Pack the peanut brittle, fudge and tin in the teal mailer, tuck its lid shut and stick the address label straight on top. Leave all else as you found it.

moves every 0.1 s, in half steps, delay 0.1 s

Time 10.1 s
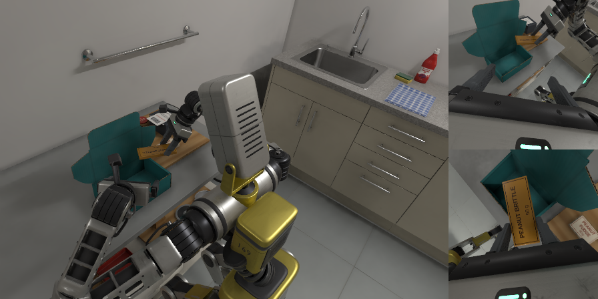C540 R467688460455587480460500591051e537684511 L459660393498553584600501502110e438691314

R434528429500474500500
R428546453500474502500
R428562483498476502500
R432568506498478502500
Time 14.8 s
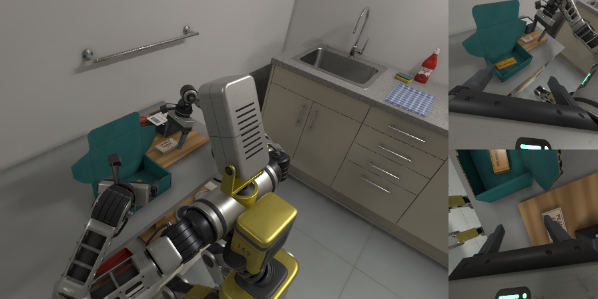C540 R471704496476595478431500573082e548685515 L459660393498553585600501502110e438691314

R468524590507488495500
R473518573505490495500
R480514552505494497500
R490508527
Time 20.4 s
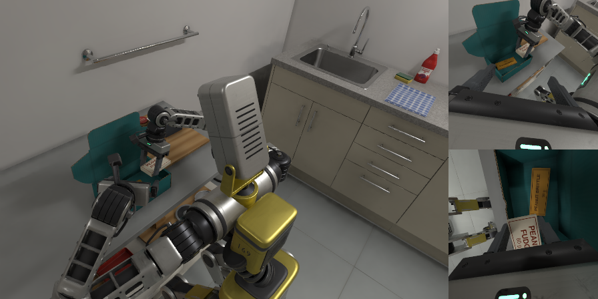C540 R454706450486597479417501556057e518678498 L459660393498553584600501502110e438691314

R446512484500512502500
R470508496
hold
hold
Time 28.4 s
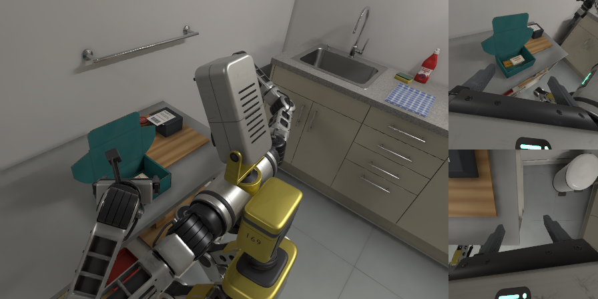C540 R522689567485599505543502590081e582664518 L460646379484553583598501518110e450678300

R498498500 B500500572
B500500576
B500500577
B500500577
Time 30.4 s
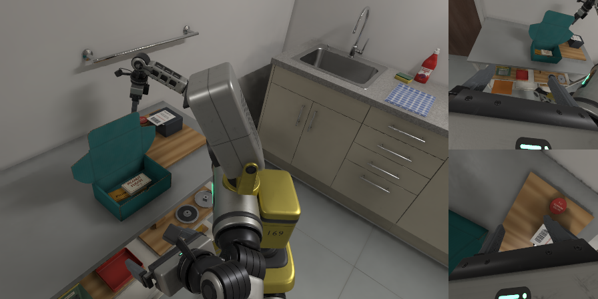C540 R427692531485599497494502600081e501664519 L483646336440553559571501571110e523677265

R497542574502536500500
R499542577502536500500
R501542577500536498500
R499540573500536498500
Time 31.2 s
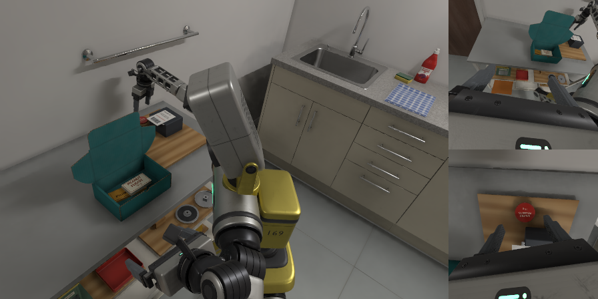C540 R427708558487599505540501592081e493666515 L483646336440553559571501571110e523677265

hold
hold
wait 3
R498522502
R495546503
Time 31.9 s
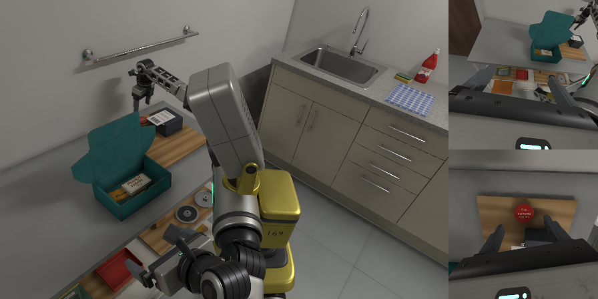C540 R427708558487599505540500592081e493666515 L483646336440553559571501571110e523677265

R493562503
R493564503
R496554501
R498540502
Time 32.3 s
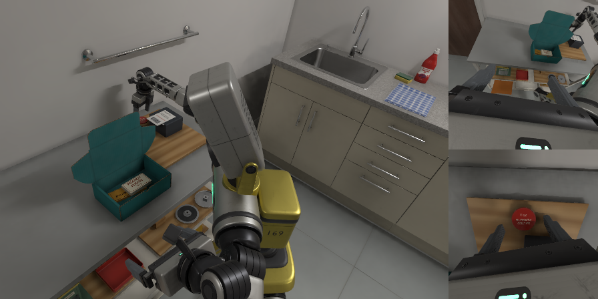C540 R426720559487599505540500592081e492670514 L483646336440553559571501571110e523677265

R498532502
R498528500
R498516500
R500504500
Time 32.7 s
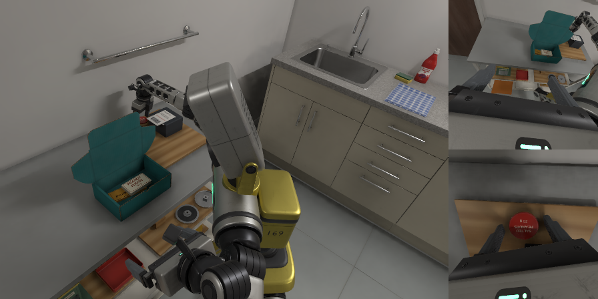C540 R426728559487599505540500592081e491673514 L483646336440553559571501571110e523677265

hold
hold
hold
R500500500500500500460
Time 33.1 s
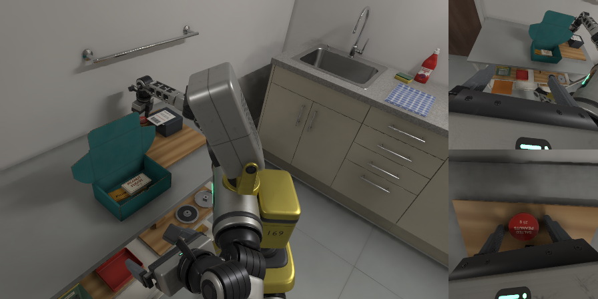C540 R426728559487599505540500592081e491673514 L483646336440553559571501571110e523677265

R500500500500500500460
R500500500500500500460
R500500500500500500490
R500500500500500500490
R500500500500500500490
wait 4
R500478500
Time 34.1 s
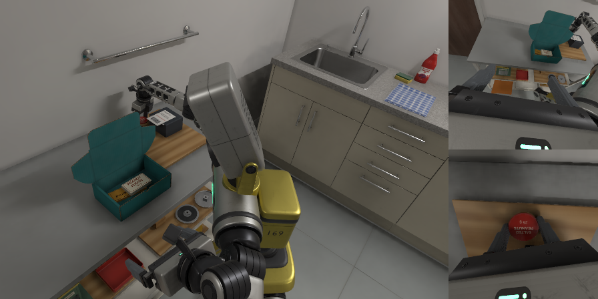C540 R426728559487599505540500592057e491673514 L483646336440553559571501571110e523677265

R499456496500498500500
R491438482500492500500
R483430467500486500500
R477424454500480500500
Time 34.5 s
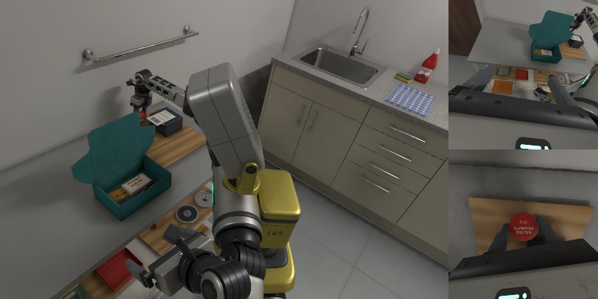C540 R424718557487599505536500593057e491670514 L483646336440553559571501571110e523677265

R476422444500474500500
R488424433500470500500
R506428430500468500500
R534440434498466500500
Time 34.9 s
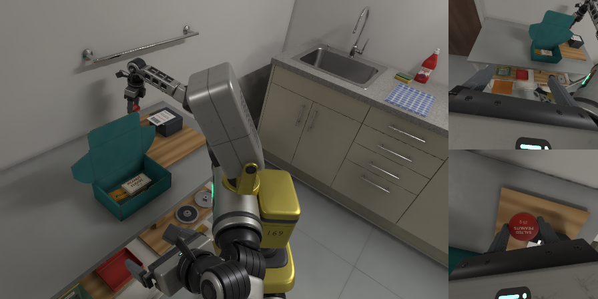C540 R420701544486599503517499599057e492666515 L483646336440553559571501571110e523677265

R554452435498464498500
R572464438498464498500
R582470440498466500500
R586474442498466500500
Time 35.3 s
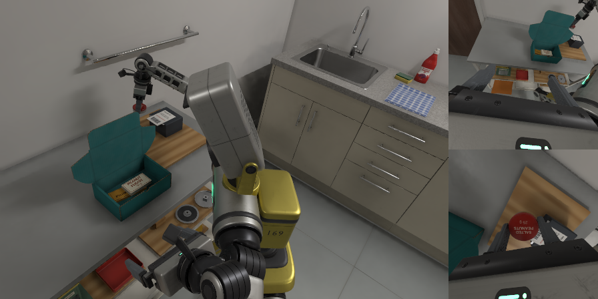C540 R433691530486599500490499599057e504664520 L483646336440553559571501571110e523677265

R586474442498466498500
R586476442498466498500
R584476440496468499500
R579478433496472499500
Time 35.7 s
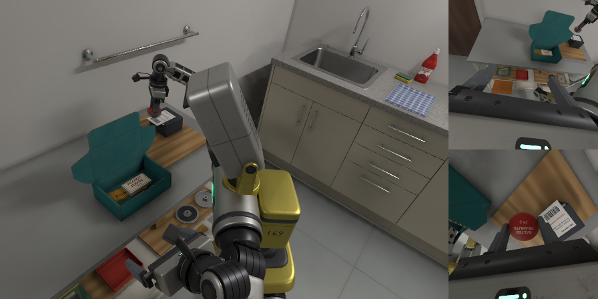C540 R451686517486599496465499594057e522661523 L483646336440553559571501571110e523677265

R572482424498474498500e544498501
R561486414498480498500
R550490408498486500500
R539494403498492500500
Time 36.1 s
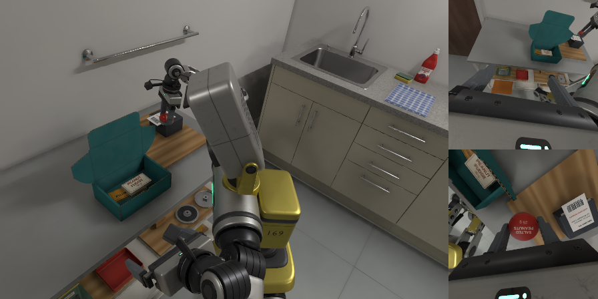C540 R465682499488599494450499586057e533660523 L483646336440553559571501571110e523677265

R527500399498496498500
R515510397
R501520399498498500500
R479536408
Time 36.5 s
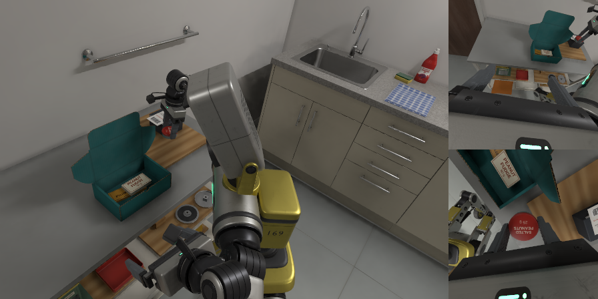C540 R470683477488599494447499585057e527661523 L483646336440553559571501571110e523677265

R462550419
R447558433
R438562444498502500500
R435566450e429522477
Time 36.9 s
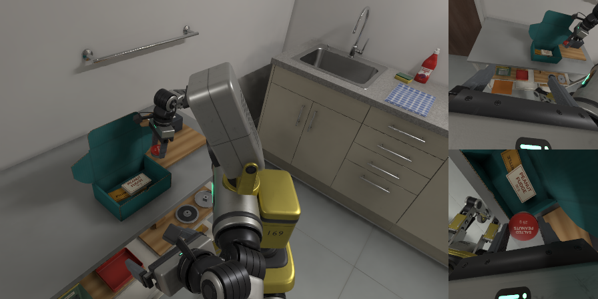C540 R461694461489599493446499584057e508664521 L483646336440553559571501571110e523677265

R438564456498502502500
R448550466
R463536476
R480520487500502500500
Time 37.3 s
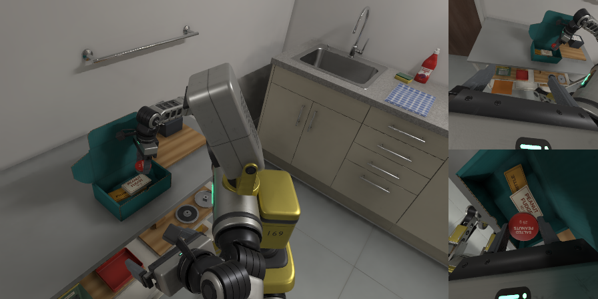C540 R449706453488599493447500585057e495669516 L483646336440553559571501571110e523677265

hold
hold
hold
hold
hold
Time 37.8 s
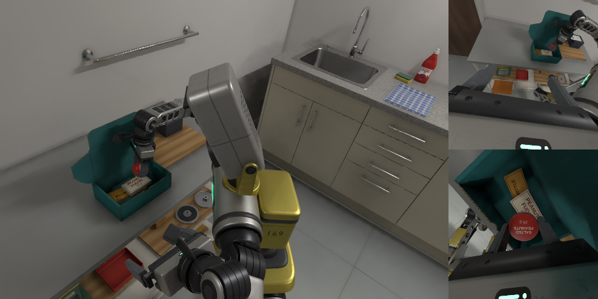C540 R447708452488599493448500585057e492670515 L483646336440553559571501571110e523677265

hold
R493516503
R487534506
R487550506
R491558503
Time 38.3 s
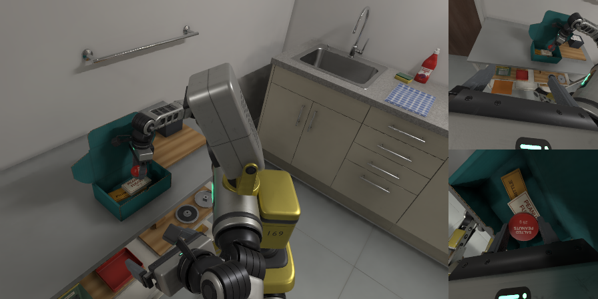C540 R445713453489599493448500585057e493671515 L483646336440553559571501571110e523677265

R498548502
R500534500
R500524500
R500520500
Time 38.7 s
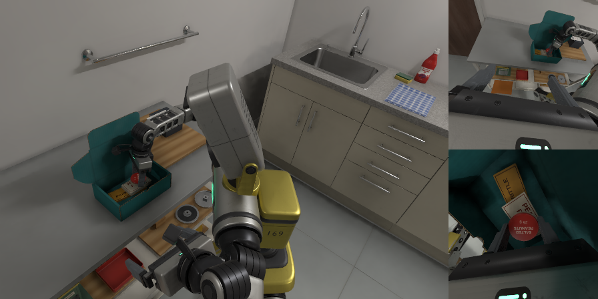C540 R445722453488599493448500585057e494674515 L483646336440553559571501571110e523677265

R500512500
R500502500500500502515
hold
hold
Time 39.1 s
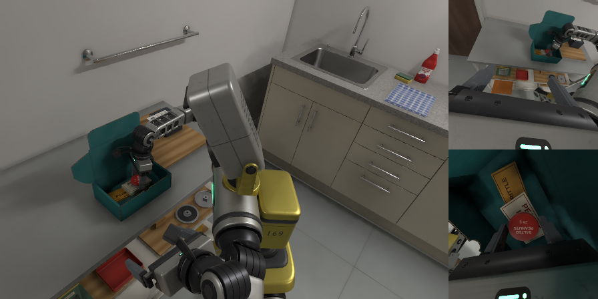C540 R445724453488599493448500585072e494675515 L483646336440553559571501571110e523677265

R500500500
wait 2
R500482500
R500462500500500500462
R503440496498496500500
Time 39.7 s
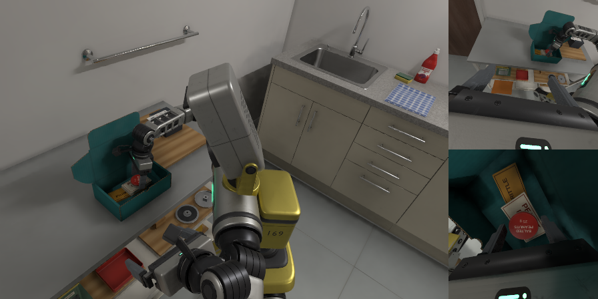C540 R445722453487599493448500585072e494674515 L483646336440553559571501571110e523677265

R508426489498492500500
R517432480495484503500
R525448471491478505500
R522464475491480503500
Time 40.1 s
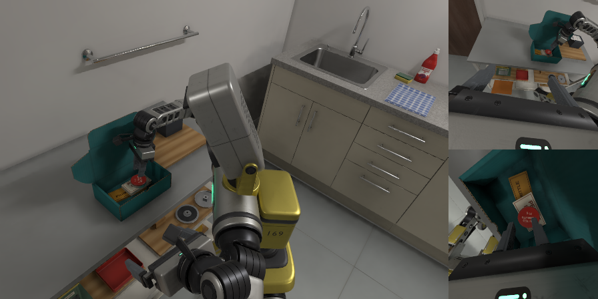C540 R447707450487598489440501580034e493671515 L483646336440553559571501571110e523677265

R515476482494486501500
R507490491
hold
R500500500
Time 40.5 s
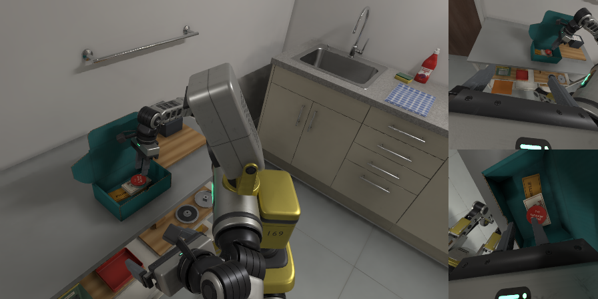C540 R450703447487598484434504575034e493670515 L483646336440553559571501571110e523677265

hold
B500500499
B500500494
B500500484
B500500472
R502500502 B500500460
